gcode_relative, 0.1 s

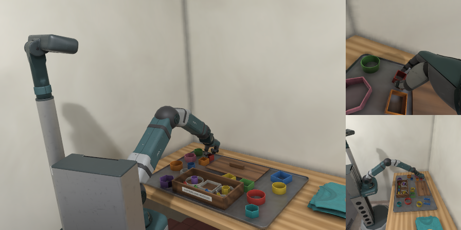R 797 -54 35, 19 30 -93, 85 -53 0, 18, tips 15 24 125, 15 69 126, 7 44 74. Camera -779 -575 780, 87 40 -29, 39 -92 -8

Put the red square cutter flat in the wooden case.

G91 G1 X0.0 Y0.0 Z0.0 A0.0 B0.0 C0.0 S1.3
M100 (middle) 0.0 -0.1 -1.1
